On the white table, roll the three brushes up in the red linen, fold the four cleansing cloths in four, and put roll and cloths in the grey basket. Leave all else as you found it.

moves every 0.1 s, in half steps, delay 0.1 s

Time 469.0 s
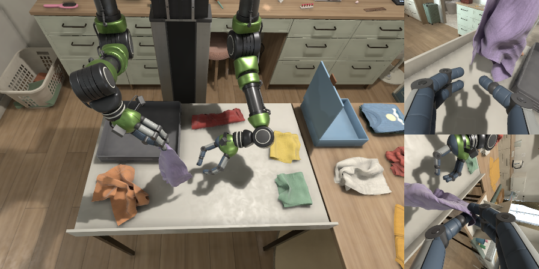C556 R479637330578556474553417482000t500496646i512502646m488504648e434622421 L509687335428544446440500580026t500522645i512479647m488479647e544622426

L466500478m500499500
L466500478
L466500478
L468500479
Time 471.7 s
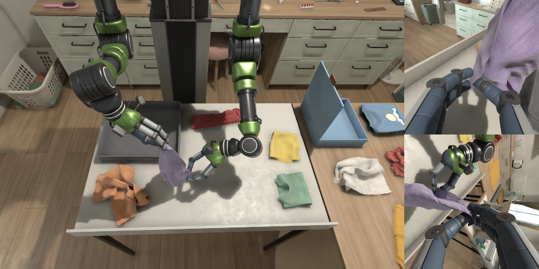C556 R479637330578556474553417482000t500496646i512502646m488504648e434622421 L499687327428544446441501580000t500508647i512494649m488495648e544621419

L497500498t500487493i500512494m500510495
Lt500482490i500517492m500515493
L498500499t500481490m500515493
Lm500514493
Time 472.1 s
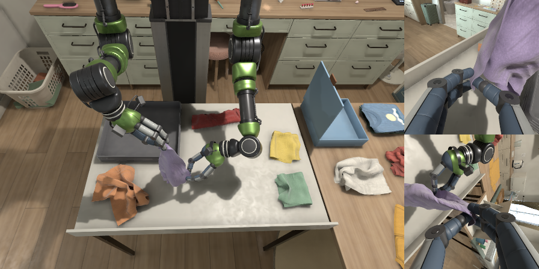C556 R479637330578556474553417482000t500496646i512502646m488504648e434622421 L498687326428544446441501580000t500506646i512496648m488497647e544621418

hold
L499498502
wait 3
R498498503500502500500 L511492506495500496500
R495498506501506498500 L522484507489500491500
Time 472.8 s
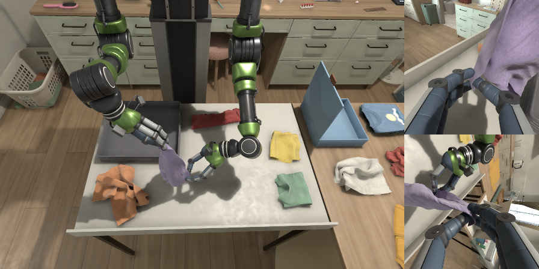C556 R479637330578556474553417482000t500496646i512502646m488504648e434622421 L498687326428544446441501580000t500506646i512496648m488497647e544621418

R491500511501512498500 L538472513481500482500
R490500513500516500500 L550464514476500476500
R489500514498518499500 L555458518473498473500
R490500515498520499500 L556456519472498470500
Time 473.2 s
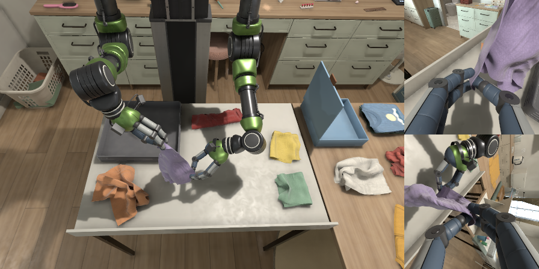C556 R478637331577556469552417478000t500495646i512502646m488504647e433622425 L504683328432546442441515580000t500506646i512497648m488497647e544622427

R493500515498520499500 L555454518472498470500
R496500515500522500500 L555454518472500468500
R500502516500522500500 L552452518472500468500
R503504515500522500500 L549452519474500469500
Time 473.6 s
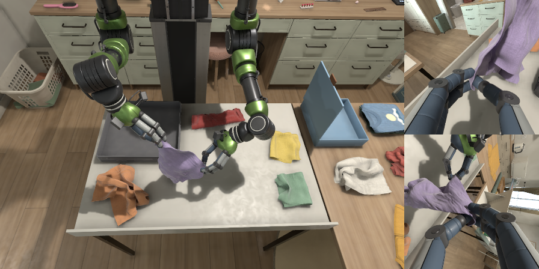C556 R477637332573556460549417473000t500495646i512503646m488504647e432623430 L514676330441547434445537575000t500506646i512497648m488497647e542622438

R508504516498522499500 L546452519475498467500
R508502516498524499500 L545452520476498466500
R511504519498524499500 L542452521480498464500
R512504517498524499500 L539450521480500464500t500482491
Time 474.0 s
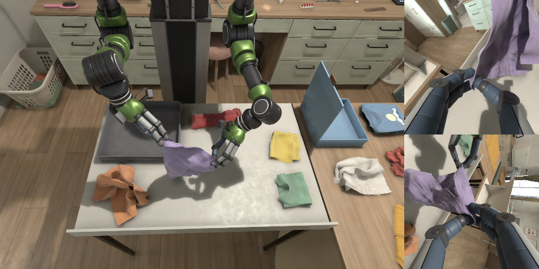C556 R478638334567555450544417467000t500495646i512503647m488504647e431622436 L522668333450547428454556569000t500506646i512497648m488497647e540622447

R515504517500524497500 L538450520481500462500
R513504516500522497500 L537450521481498462500
R515504517500522497500 L535448520484498462500
R516504515498522499500 L532446521484498462500
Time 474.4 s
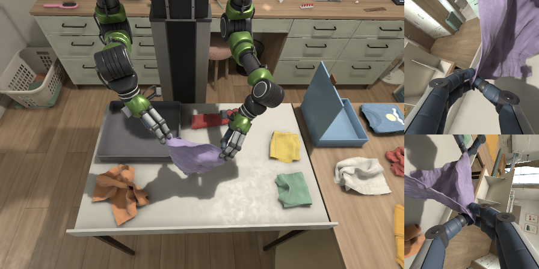C556 R480639336561555443539416462000t500495646i512503647m488504647e429622440 L528662336459549423465570563000t500506646i512497648m488497647e539621452

R516504515498522499500 L531444519487500462500
R516504515498520499500 L528446520488500460500
R516504515498520499500 L528444520490500458500
R517504514498518499500 L525446520491498460500
